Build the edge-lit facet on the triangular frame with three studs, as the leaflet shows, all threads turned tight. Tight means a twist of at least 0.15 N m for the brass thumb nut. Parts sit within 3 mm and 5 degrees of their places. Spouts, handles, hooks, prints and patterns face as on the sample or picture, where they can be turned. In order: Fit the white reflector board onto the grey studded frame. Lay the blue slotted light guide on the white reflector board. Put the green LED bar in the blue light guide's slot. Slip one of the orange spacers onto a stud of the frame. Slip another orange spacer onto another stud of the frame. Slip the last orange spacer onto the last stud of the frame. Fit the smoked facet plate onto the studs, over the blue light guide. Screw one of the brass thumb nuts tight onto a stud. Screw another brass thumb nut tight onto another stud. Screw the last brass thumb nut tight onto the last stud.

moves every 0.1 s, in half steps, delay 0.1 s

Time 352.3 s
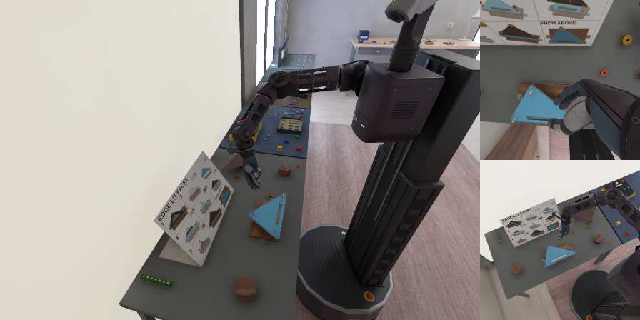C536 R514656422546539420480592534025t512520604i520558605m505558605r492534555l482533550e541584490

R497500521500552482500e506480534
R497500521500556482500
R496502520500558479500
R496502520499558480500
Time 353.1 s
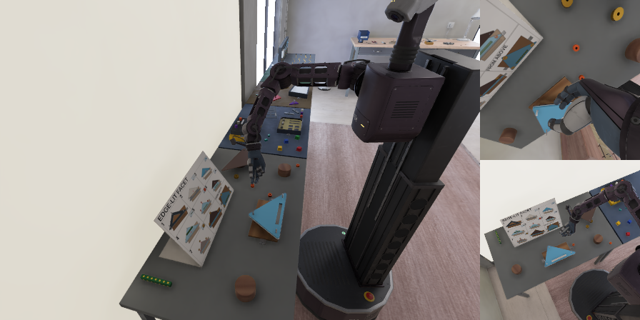C536 R510656431486533407533591527026t512520604i520558605m505559605r492534555l482533550e544579503

R496502517493556480500
R495500518493556480500
R496500517492556478500
R495500515490554477500
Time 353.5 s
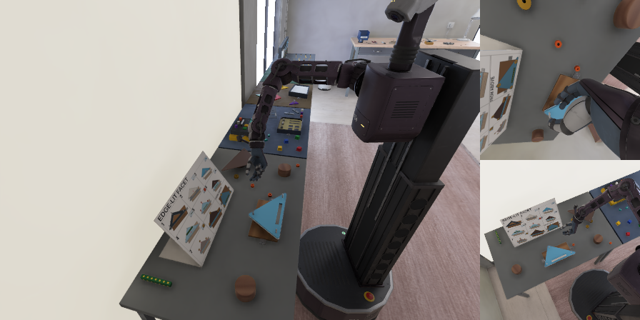C536 R508656435455533417553585505026t512520604i520558605m505559605r492534555l482533550e546576507

R495500515489554478500
R495500515487554479500
R495500515487554479500
R495500515487556479500
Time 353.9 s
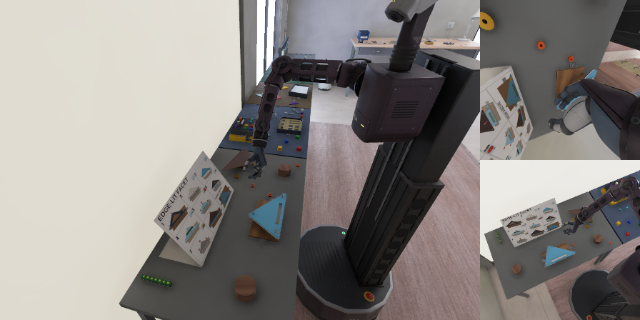C536 R505655439432536436562575475026t512520604i520558605m505559605r492534555l482533550e547574509

R493500514484554479500
R492500515483554480500
R492500515481552482500
R492498512483548483500
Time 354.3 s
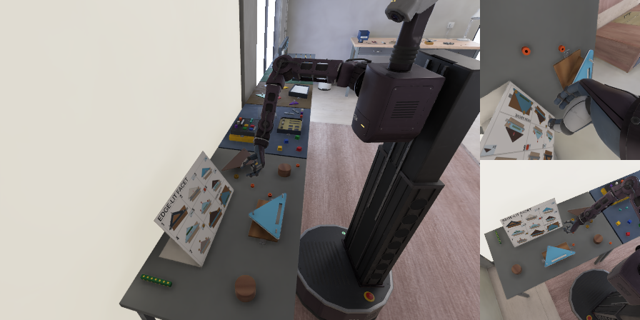C536 R503655444417541462556561444026t512520604i520558605m505559605r492534555l482533550e548574511

R494500511485540486500
R497500508489530491500
R498500504492520494500
R500500500496512498500
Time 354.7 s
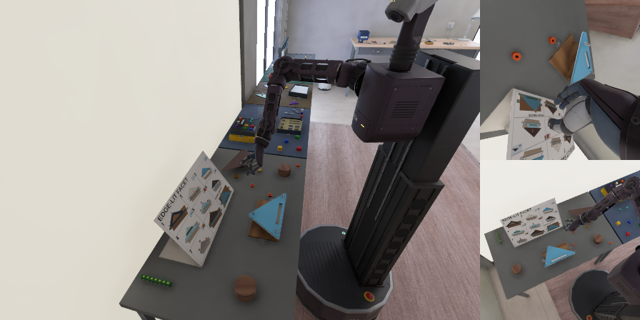C536 R502655447414546480544550426026t512520604i520558605m505559605r492534555l482533550e549576514

hold
R502502499500500500500
hold
hold
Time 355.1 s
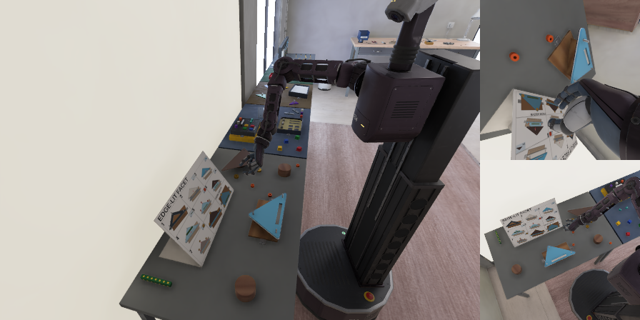C536 R502655447413547482542549424026t512520604i520558605m505559605r492534555l482533550e549576514

B501501501
B505504507
B514510520
B525518535
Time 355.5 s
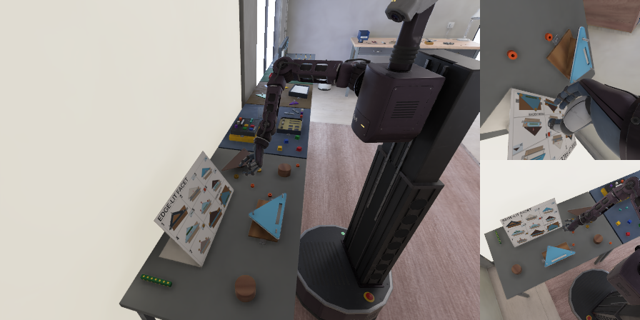C536 R501655444413546481543549424026t512520604i520558605m505559605r492534555l482533550e548576513

B534526548
B541532558
B545536565
R502500499 B548539571
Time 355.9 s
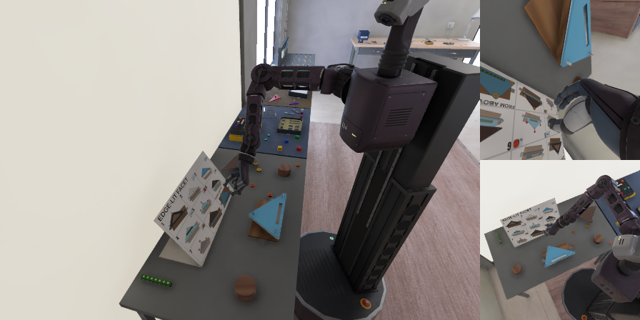C536 R485655411418547468554549432026t512520604i520558605m505559605r492534555l482533550e524576490

B548539571
B547538570
B544536565
B540531558
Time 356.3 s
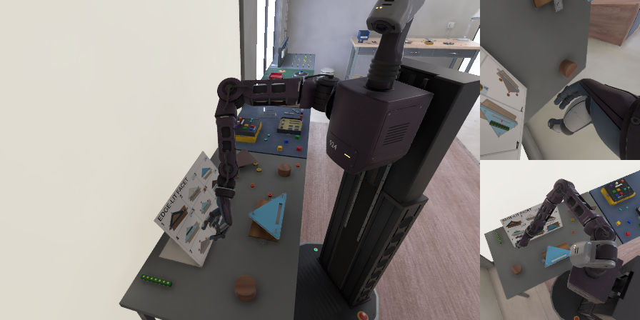C536 R472655362427547451568549445026t512520604i520558605m505559605r492534555l482533550e494576448

B533525548
B524518535
B514511520
hold
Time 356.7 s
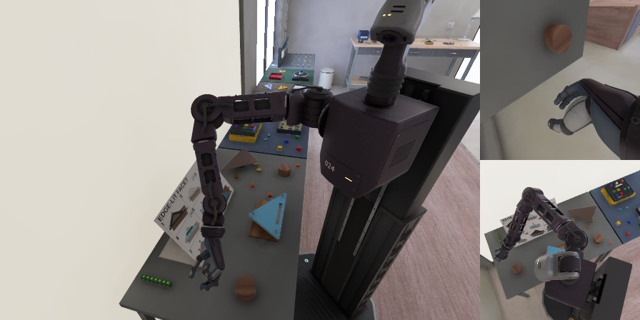C536 R470656328434548442575549455026t512520604i520558605m505559605r492534555l482533550e479576416

hold
hold
hold
hold
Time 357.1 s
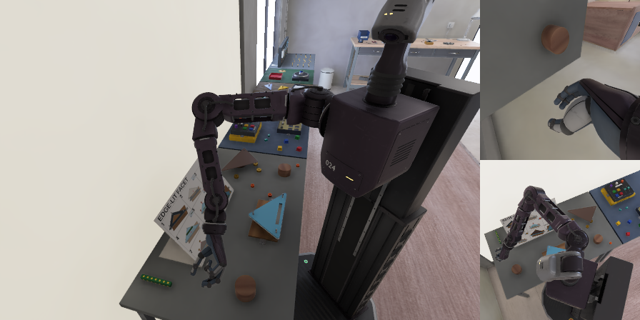C536 R471655331434546441574549455026t512520604i520558605m505559605r492534555l482533550e478576416

hold
hold
hold
hold
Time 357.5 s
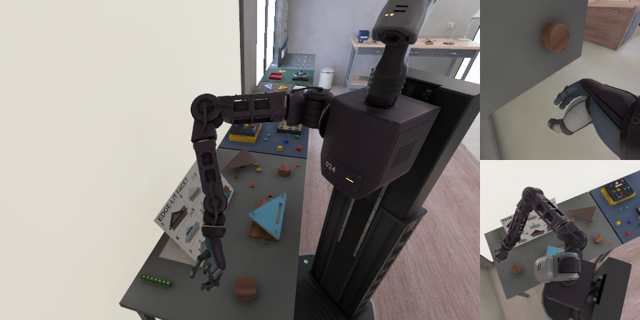C536 R470655330434547441575549455026t512520604i520558605m505559605r492534555l482533550e478576415

hold
R497502503500506497500
R492500507501514492500
R485500510501528486500
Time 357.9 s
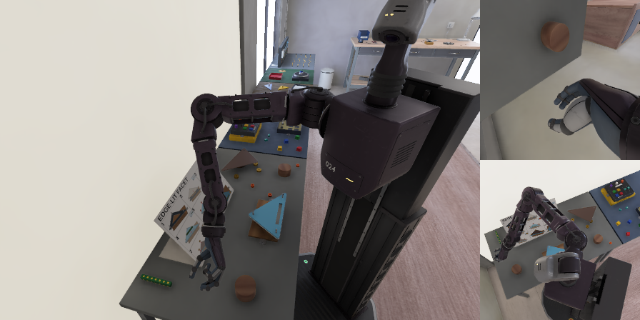C536 R470655330433548443574548453026t512520604i520558605m505559605r492534555l482533550e478576415

R478502511501542480500
R471504512500550476500
R468502512500554473500
R467502513498556473500
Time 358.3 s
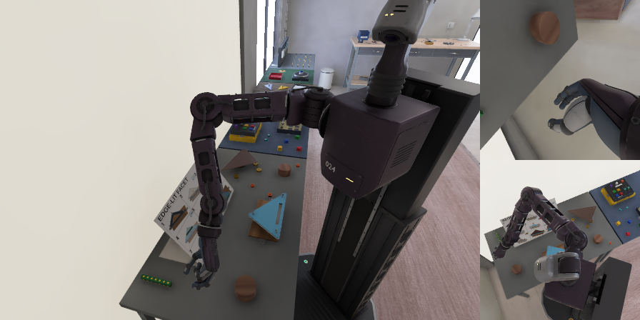C536 R465656333427558464564538433026t512520604i520558605m505559605r492534555l482533550e478574414

R468502515496556474500e500504482
R466502516496556474500e498514489
R465504517496556474500
R466504516493556474500
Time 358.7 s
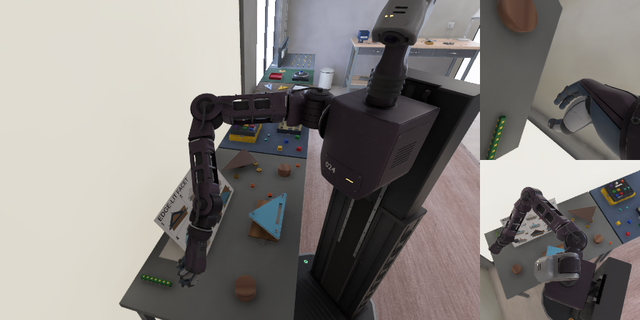C536 R457656336431571492538527412026t512520604i520558605m505559605r492534555l482533550e478575414

R467502513490556477500
R465502515492556478500
R465504517492556478500
R466504516489556478500
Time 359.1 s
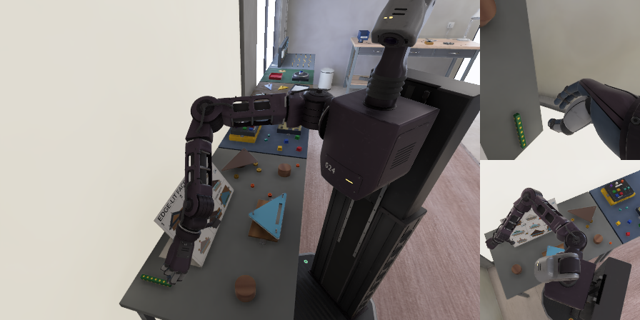C536 R450657339445582513504518402026t512520604i520558605m505559605r492534555l482533550e478577413

R465506517487556479500
R460520519489556481500
R460538519488552484500
R466556516491538489500
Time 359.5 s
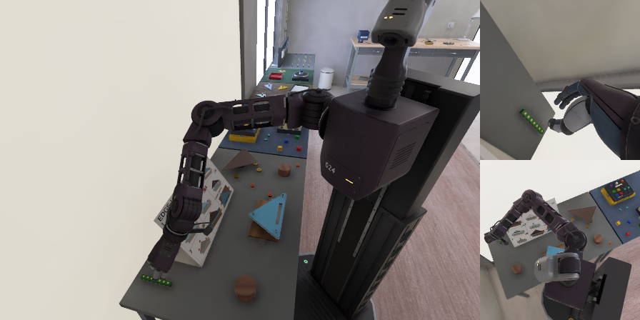C536 R443660342465591524468512406026t512520604i520558605m505559605r492534555l482533550e478580413

R472568514495522494500e510546457
R482558510
R492538507
R500520506
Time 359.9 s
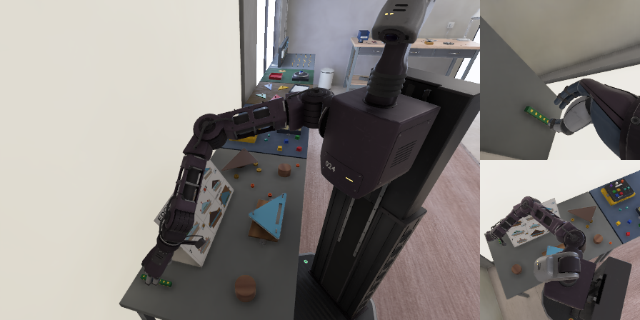C536 R438671344473593525455511411026t512520604i520558605m505559605r492534555l482533550e480589408

hold
R504502505500502500500
R504500505
R504500505500500500500
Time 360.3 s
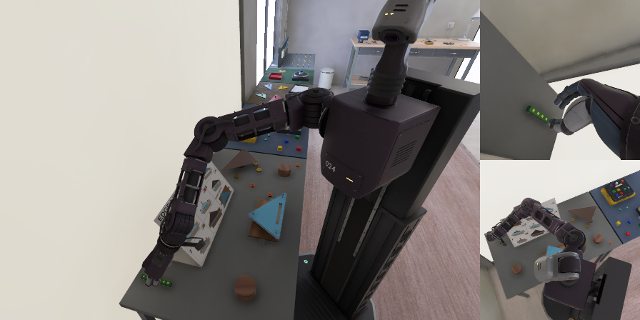C536 R437673344473593525454511412026t512520604i520558605m505559605r492534555l482533550e480590408

hold
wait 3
R504502507
hold
hold
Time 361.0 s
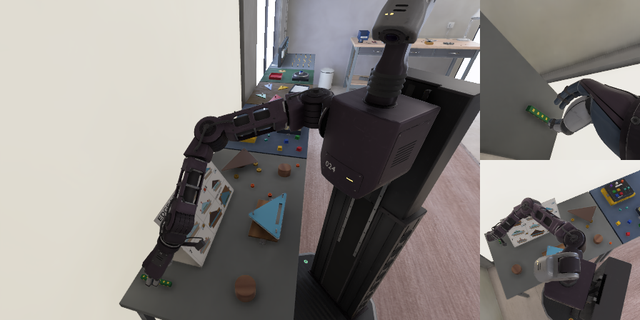C536 R437673344473593525455511412026t512520604i520558605m505559605r492534555l482533550e480590408

R504500505
hold
hold
R504514505
R505528506
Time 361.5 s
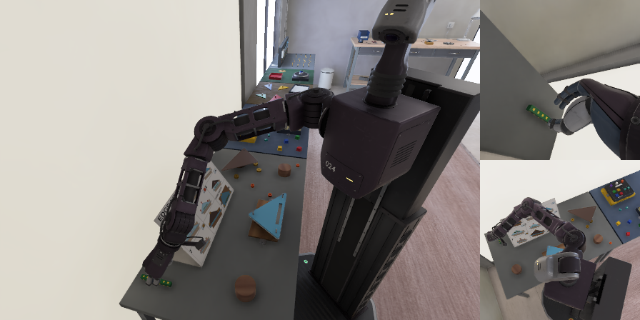C536 R437673345473593525455511412026t512520604i520558605m505559605r492534555l482533550e480590408

R508542506
R510548505
R507546505
R505536503
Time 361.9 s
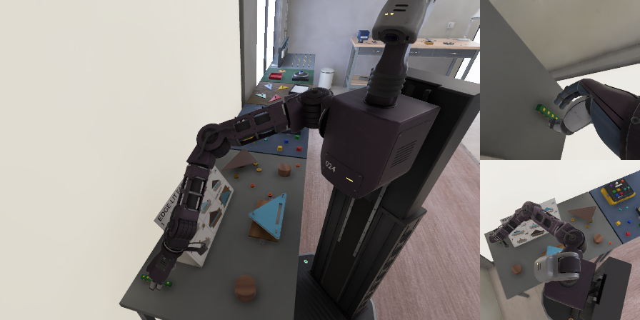C536 R438681345473593526455511412026t512520604i520558605m505559605r492534555l482533550e481596407

R504528505
R504520505
R504512505
R504504505
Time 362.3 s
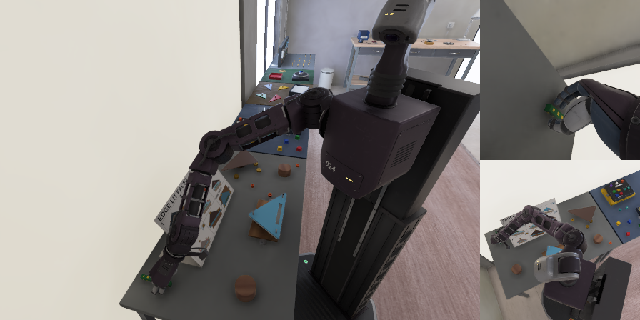C536 R438686345473593525455511412026t512520604i520558605m505559605r492534555l482533550e483600405

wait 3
Rt500505500i500496500m500495500
hold
Rm500495500
Rt500504500i500496500m500495500
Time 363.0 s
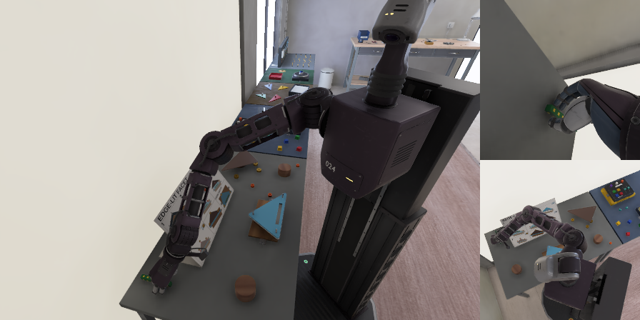C536 R438686345473593525455511412019t512523604i520555605m505555605r492534555l482533550e483601404

Ri500496500m500495500
Rt500503500i500496500m500495499
Ri500496500m500499499
Rt500499500i500496500
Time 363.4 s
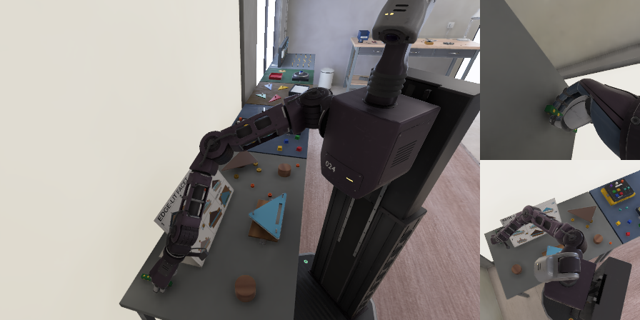C536 R438686345473593525455511412012t513526604i520551605m505550606r492534555l482533550e483601404

Ri500496500
Ri500495500
Rm500501500
Rt501507498i499499499m500499499
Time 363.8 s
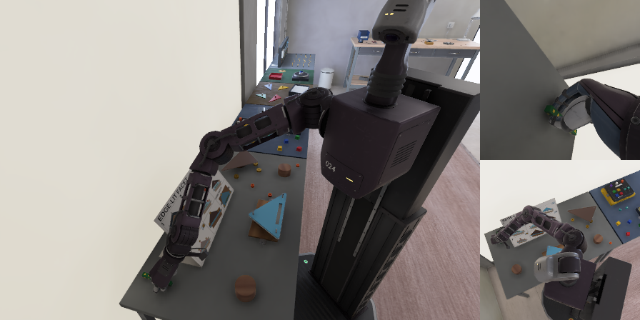C536 R438686345473593525455511412011t512525605i520547605m505550605r492534555l482533550e483601404

Rt501513497i499498499m500496499r500500498l501500498
Rt502516495i499496497m500494498
R507502502500504500500t501512496i499493497r500500498
R513502497500510500500i498492497m500494498r500500498l500500498
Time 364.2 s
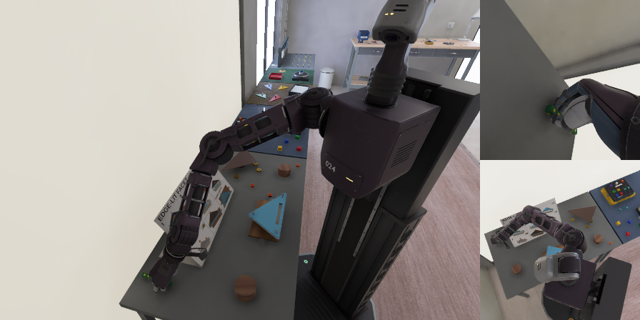C536 R438686345473593525455511412008t512528604i520547605m505550605r492534554l482533548e483601404

R523502490500516500500r500500498
R531502484500524500500t502511497r500500498l500500498
R537500478498530501500r500500498l500500498
R540500476498532501500e512510453
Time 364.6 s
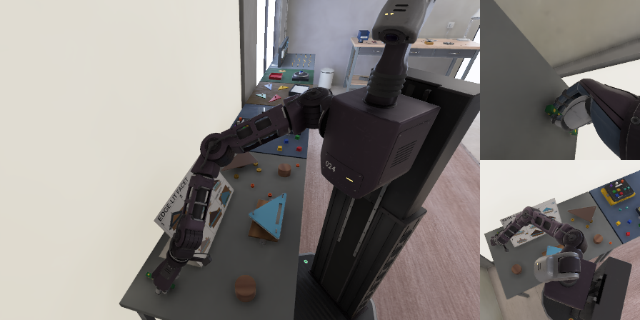C536 R441686343475593528445511417007t512528604i520547605m506549605r492534551l482533546e484602403

R537502478500530500500t502512496r500500498l500501498
R535500480500528500500
R529500485500524500500r500501498l500501498
R521502490500518500500
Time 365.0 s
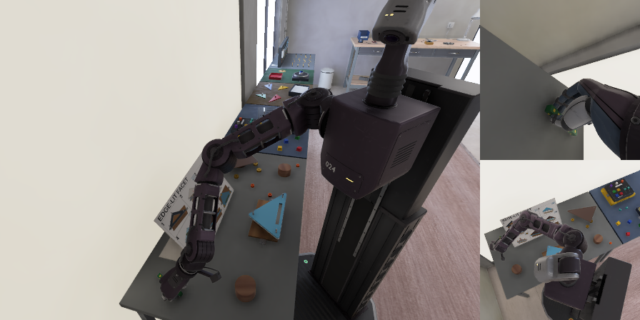C536 R449686338482593532429510430007t512528604i520547605m506549605r492534549l482534544e485604397

R512502495
hold
R504500505500500500500m499494497r499501499
hold
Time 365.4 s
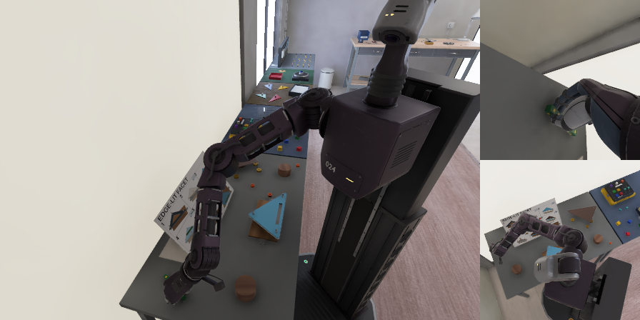C536 R451686336484593534424510436007t512528604i520547605m506549605r492535548l482535543e487605394

hold
hold
Rt501506499i500497499m500497499
Rt500501500i500499500m501500500
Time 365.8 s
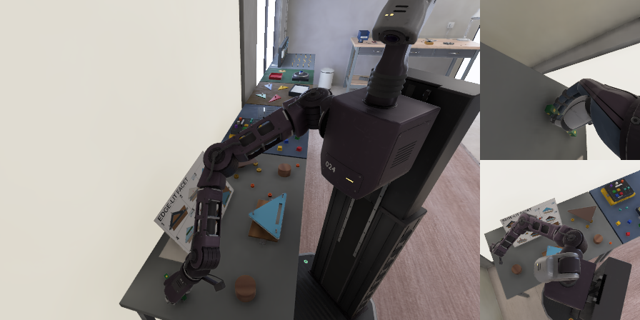C536 R452686336484593534424510436007t513528604i520547605m505549604r491536547l482535543e487605394

R503502503t500498500i500502500m500502500
Rt500496500i500504500m500505500
Rt500492499i501511499m500509500r500500501l500500501
Rt500493500i500512500r500499504l501498502
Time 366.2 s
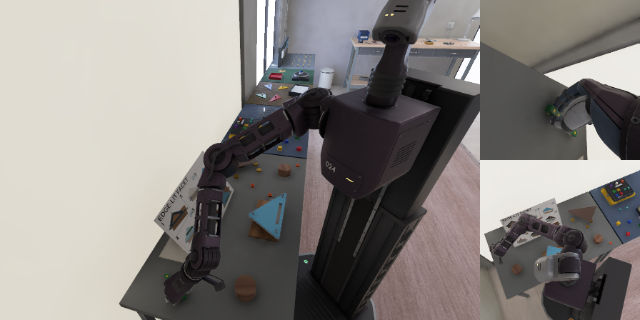C536 R452687336484593534424510436014t512524604i520549605m505552604r491536547l482535543e487605394

Rt500497500i500511500m500505501r500499503l500499504
R501500504i499508500r500499505l500499503
R500500506496500498500i500506500r500499504
R498500510489498496500r500499504l500500501
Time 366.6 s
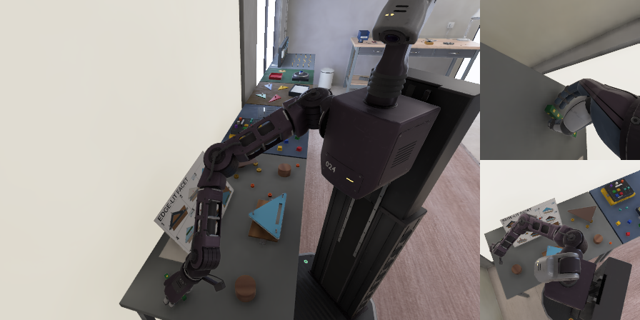C536 R452686336484593534424510436027t512520604i519561605m506559605r491534552l481533546e487605394

R495500515479494494500i500500501r500500502l501500501
R489500521471492491500i500497501l501500501
R487500522466490485500i500496500r500500501l500500501
R487502522467490481500i500496500l500500501
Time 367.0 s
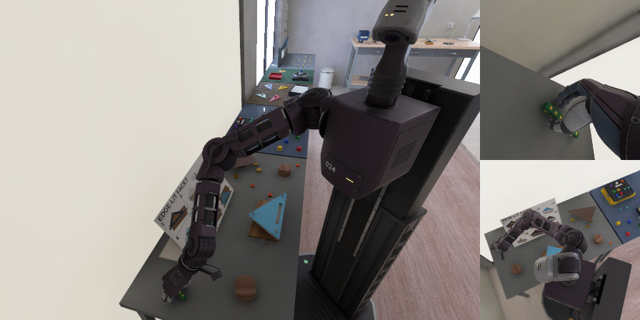C536 R450686338489598518427504432027t512520604i519561606m506559605r491534555l482533548e485605402

R490502519473492481500l500500501
R493502517481494485500l500500501
R498500510489496491500l500500501e496490490
Re497492481
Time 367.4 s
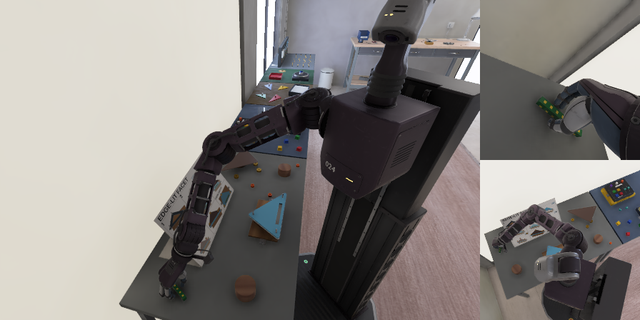C536 R448687340500600501431501428026t512520604i519558605m506559605r491534556l482533549e484605411

Rl501500501
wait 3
Rt500504500i500495500m500495500
hold
Rt500504500i500494500m500494500
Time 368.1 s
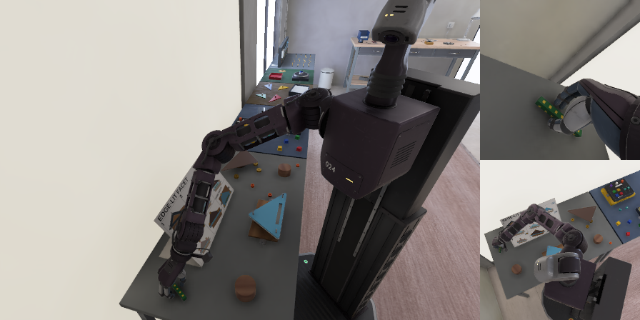C536 R448687340501600500431501428024t512521604i519557606m506558605r491534556l482533550e484604411

Rt500504500i500494500m500494500
Ri500494500m500494500
Rt500504500i500494500m500494500
Rt500504500i500494499m500494499
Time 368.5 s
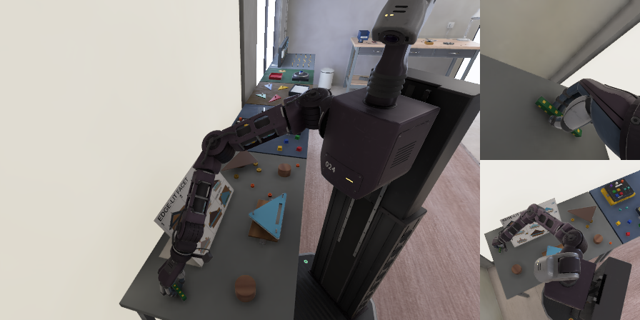C536 R448687340501600500431501428012t513526604i520550606m506550606r491534556l482533550e484604411

Rt500501500i500496500m500498500
Rt501509497i499496498m499496497r500500499
Rt502518494i498493497m499493496r500500497l500500498
Rt503523490i498490495m499490494
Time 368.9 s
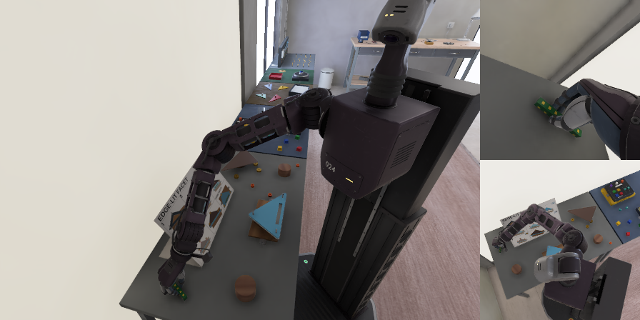C536 R448687340501600500431501428008t513526605i520546606m506547606r491534556l482533550e484604411

Rt502522491
R504492505i498488495m499489495r500500498l501500498
R503476503r500500498
R503452503r500500498l501501498
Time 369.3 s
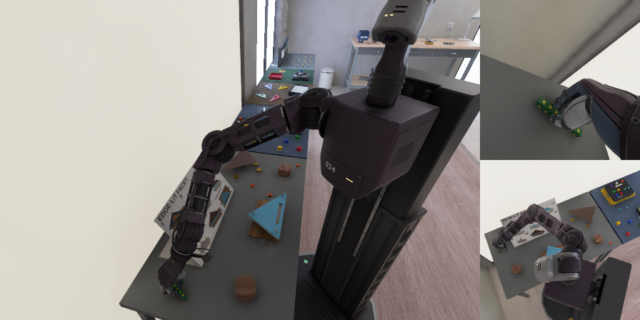C536 R448686340501600500431501428006t513528604i520547605m505547605r491533553l482533547e484604411

R503428503
R504414505r500500498l500500498e482442507
R504408505e484438506
R515414508500502500500e488444511
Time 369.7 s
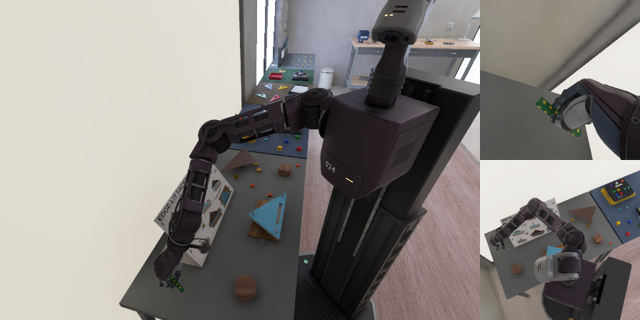C536 R447673340500600500431500428006t513528604i520546605m505547606r492533551l482534545e481595416

R537424518500504500500m500489494r500501498l500501499e493456522
R565448531500506500500e499476533
R588474540500508500500e505496536
R600496545500508500500e508512533
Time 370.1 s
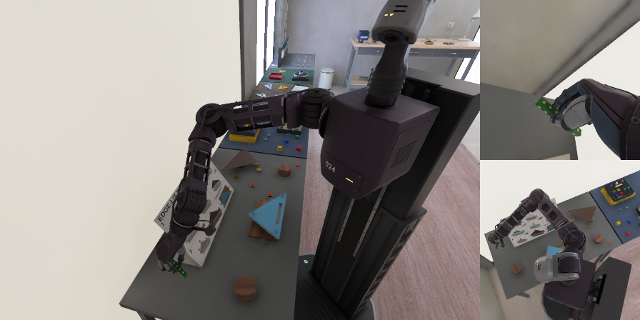C536 R454657343500600500429500429006t513528604i520546605m506547606r492534548l482534544e480586424

R605504547500510500500e507514523
R600504545499510498500
R591502540500508500500
R571504533500506500500
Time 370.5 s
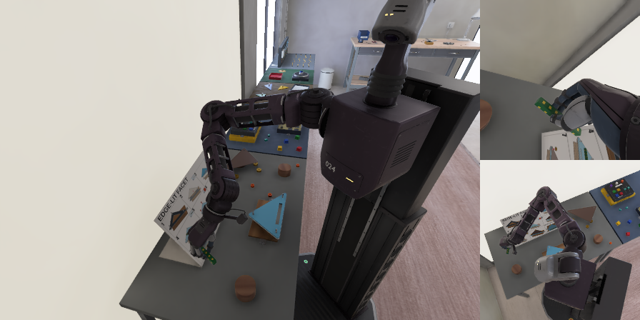C536 R474656351499600500425499434006t513528604i520546605m506547605r492534548l482535544e482589433

R548504524502504499500
R526504514
R511502506
hold
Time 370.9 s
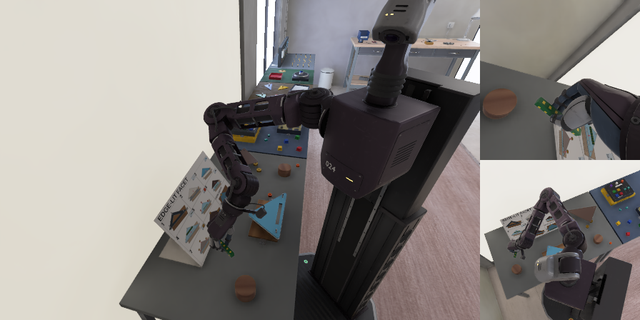C536 R485656356499600500422500437006t513528604i520546605m506547605r492534548l482535544e484592435

R503502503
Rt503521491r500501499l500501499
hold
B499502495
B497506486
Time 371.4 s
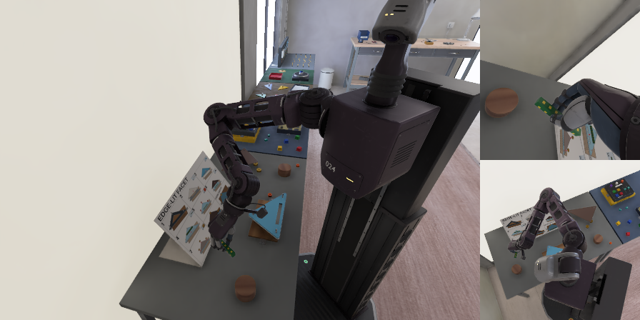C536 R485657356500600500423500437006t513528604i520546605m506547605r492535547l482535543e484592435

B495511476
B494515466
B493518457
B491521449
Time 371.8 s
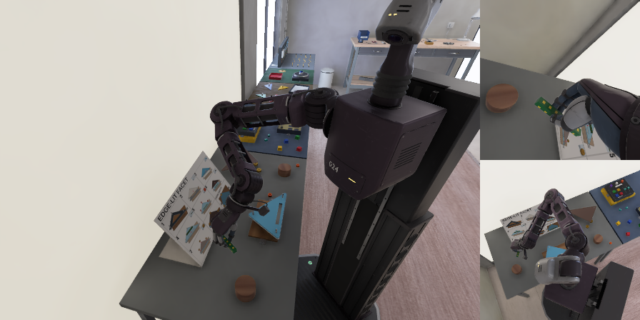C536 R487657361500600500418500442006t513528604i521546605m506547605r492535547l482536543e491592440

B490525441
R503500503498502501500 B489528435
B489531431
R501502502500500500500 B488532426
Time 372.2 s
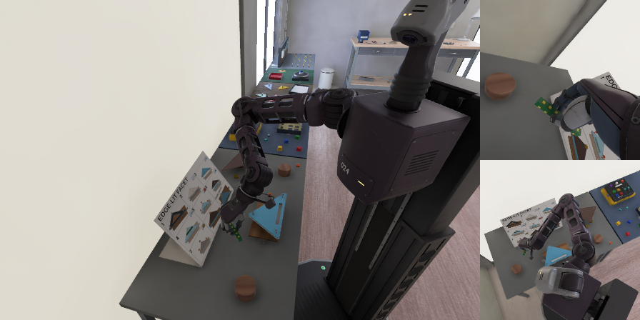C536 R493656372500600500409500458006t513528604i520546605m506547605r492535547l482536543e511592449

B488533423
Rt504521492i497488495r500501500 B487534421
B487534422
B487534422
